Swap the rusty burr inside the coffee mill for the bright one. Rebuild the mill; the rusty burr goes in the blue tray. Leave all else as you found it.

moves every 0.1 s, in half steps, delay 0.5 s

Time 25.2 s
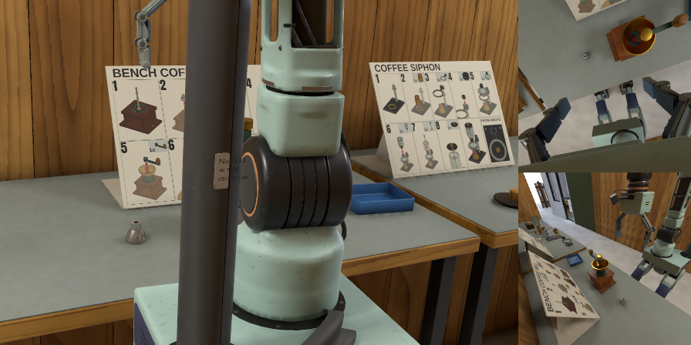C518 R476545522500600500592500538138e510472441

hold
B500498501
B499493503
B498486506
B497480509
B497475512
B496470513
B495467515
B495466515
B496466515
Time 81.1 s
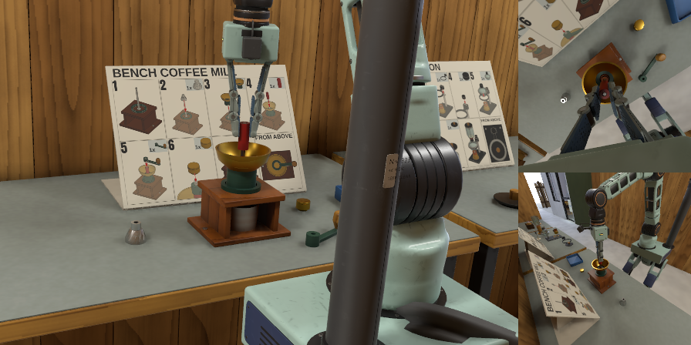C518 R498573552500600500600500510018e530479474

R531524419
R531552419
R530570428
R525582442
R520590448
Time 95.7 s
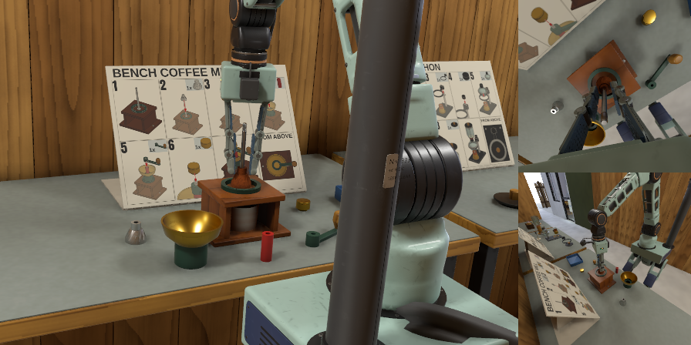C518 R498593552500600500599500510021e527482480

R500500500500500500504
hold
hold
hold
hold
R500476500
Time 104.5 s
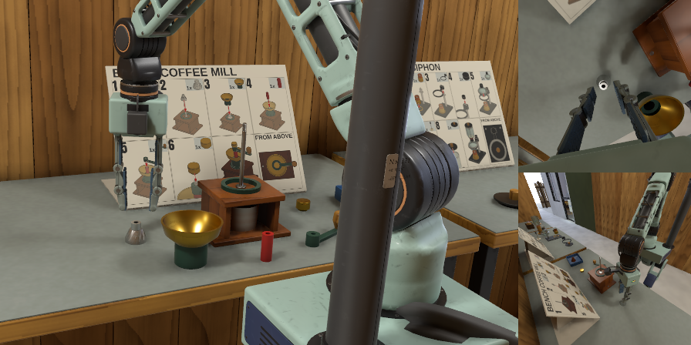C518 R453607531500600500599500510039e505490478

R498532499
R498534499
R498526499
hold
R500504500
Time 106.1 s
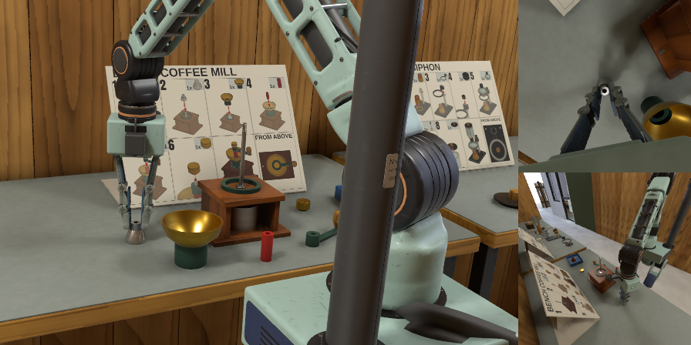C518 R453615531500600500599500510017e502493480

hold
R500488500
R500472500
R503442502
R509416504
R519404508
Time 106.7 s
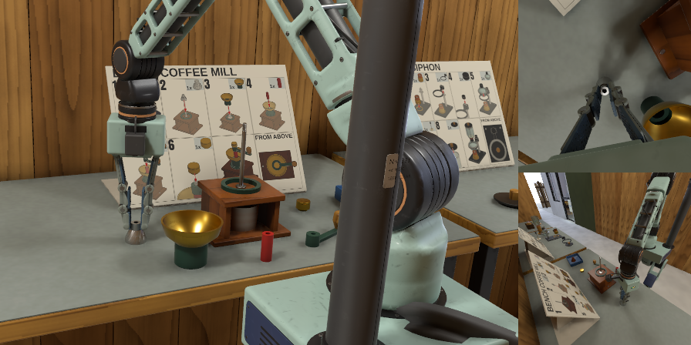C518 R453615531500600500599500510017e502493480

R528400513
R537404517
R544406522
R551412525
R557418526
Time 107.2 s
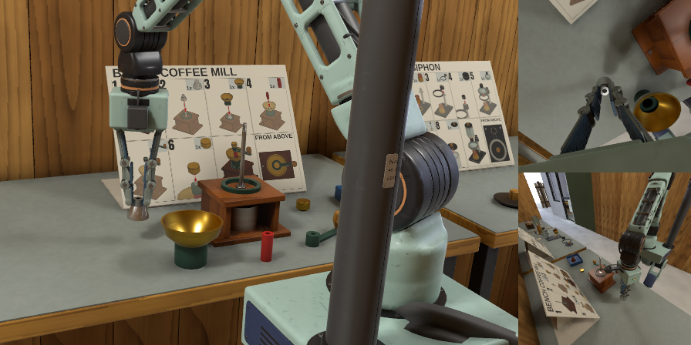C518 R454601531500600500599500510017e506489477

R565422530
R570428533
R575436537
R579442537
R582454540
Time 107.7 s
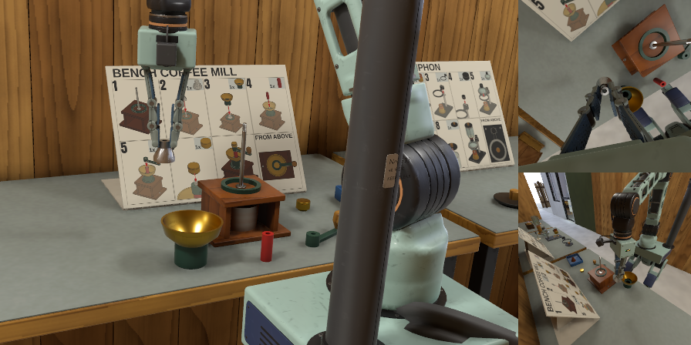C518 R466575537500600500599500510017e517481471

R581474538
R565502532
R545526520
R520530507
R504518501
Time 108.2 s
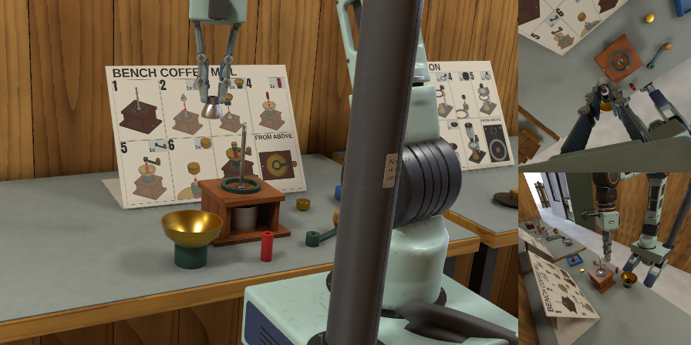C518 R486557546499600500599501510017e527478469

R500508500
hold
hold
hold
R500502500
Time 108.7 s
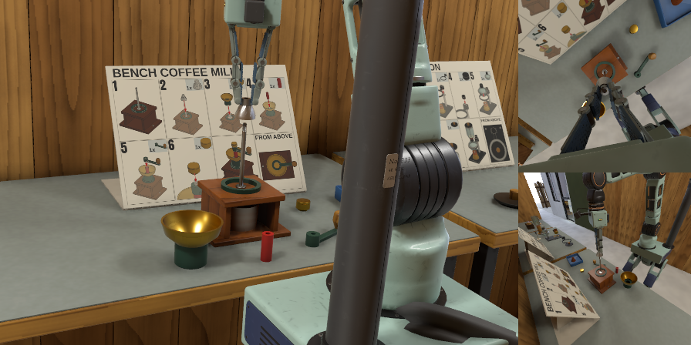C518 R499560552500600500599500510017e530478471

R500506500
R500508500
R500508500
R500510500
R500510500
R500506500
hold
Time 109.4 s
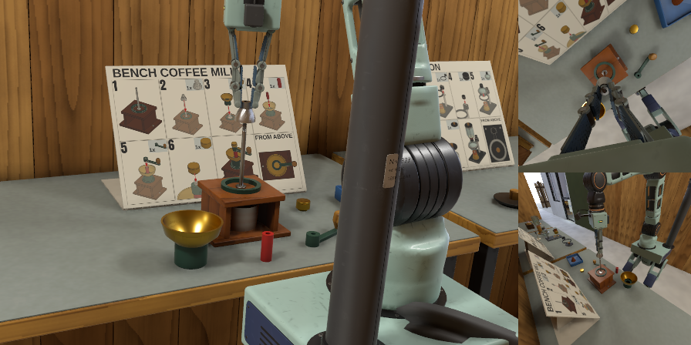C518 R498562552500600500599500510017e530478471

hold
R500522500
R500546500
R500564500
R500570500
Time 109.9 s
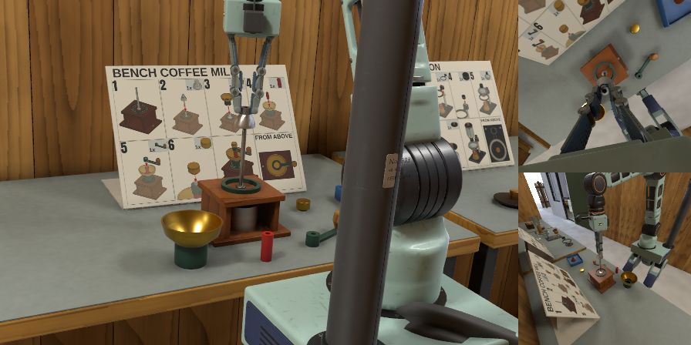C518 R498564552500600500599500510017e530478471

R500574500
R500572500
R500560500
R501546498
R501530498
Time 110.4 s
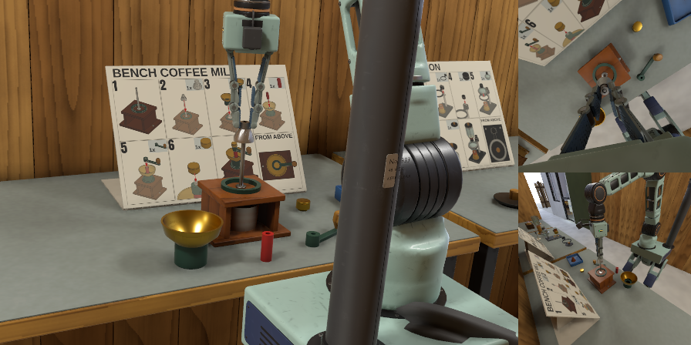C518 R498573552500600500599500510017e529479473

R500520500
R500508500
R500502500
hold
hold
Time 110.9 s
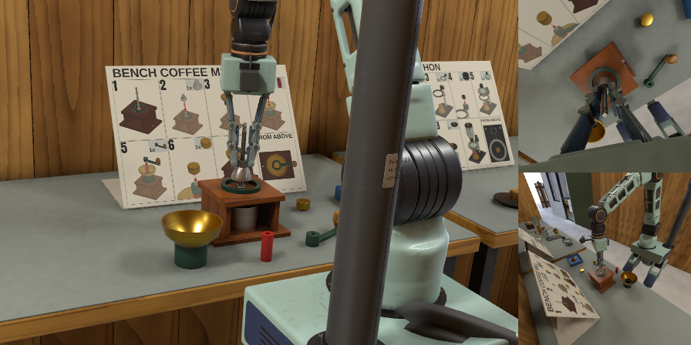C518 R498590552500600500599500510017e526482478

R500502500500500500523
hold
hold
hold
hold
hold
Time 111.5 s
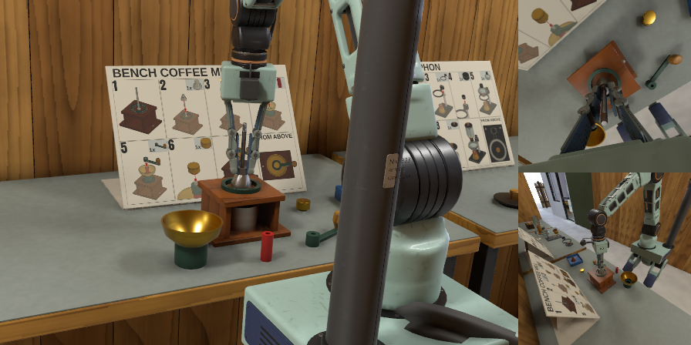C518 R498593552500600500599500510017e525482479

R500486500
R500462500
R500440500
R500424500
R500416500
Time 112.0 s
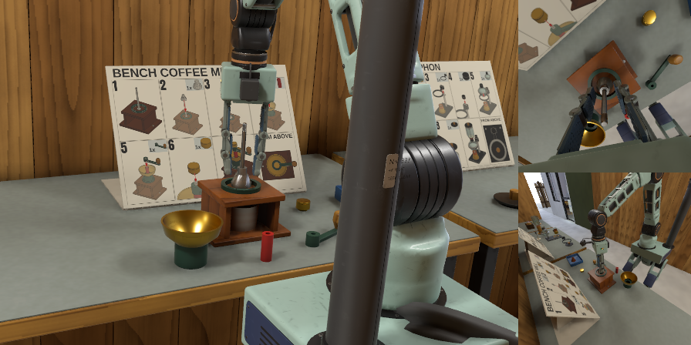C518 R498593552500600500599500510040e525482479

R500414500
R496426492
R488440479
R479468458498500499519
R468498435
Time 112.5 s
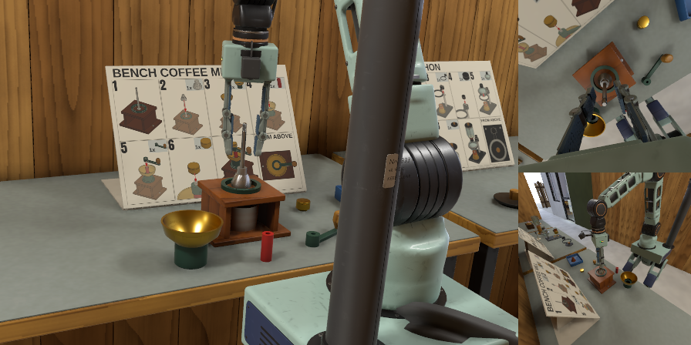C518 R498581552500600501599500510040e528480475

R462526419498500499540
R461544418500500500538
R463554422499500502540
R465560428499500502539
R467568432498500499539
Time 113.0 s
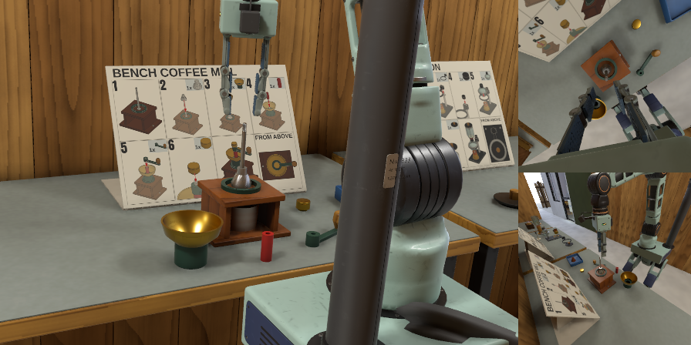C518 R496563547500600500599500510040e531477468

R470574436
R474578447
R480584459
R485576469
R493558483
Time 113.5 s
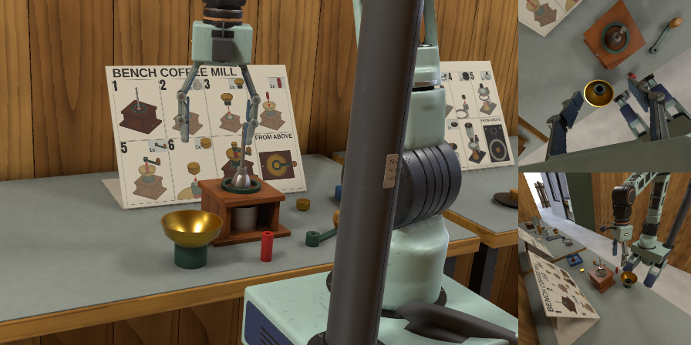C518 R486575526500600500599500510101e533474459

R497534493500500503500
R500514500
hold
hold
hold
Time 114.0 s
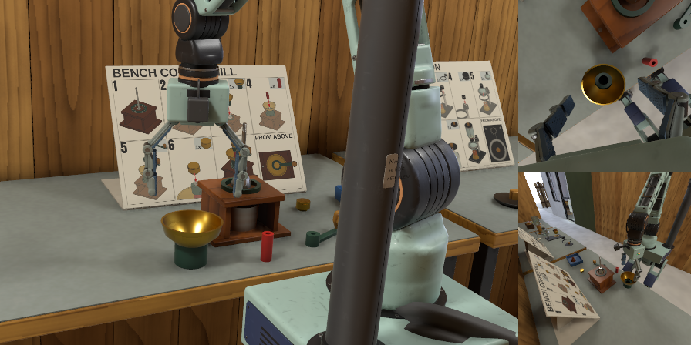C518 R480597513501600500599499510126e527475461

R500516500
R500530500
R500532500
R500524500
R500514500
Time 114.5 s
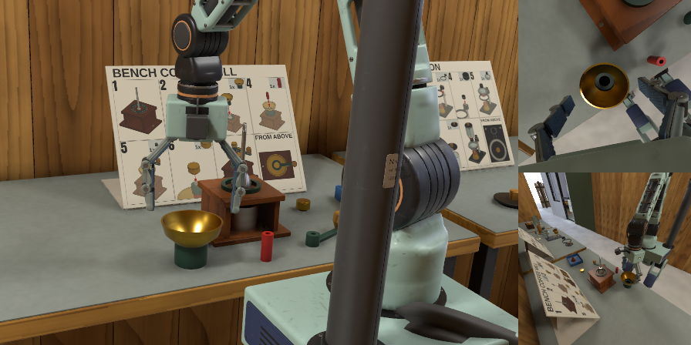C518 R479601512500600500599500510126e526476462

hold
hold
R500500500500500500472
hold
hold
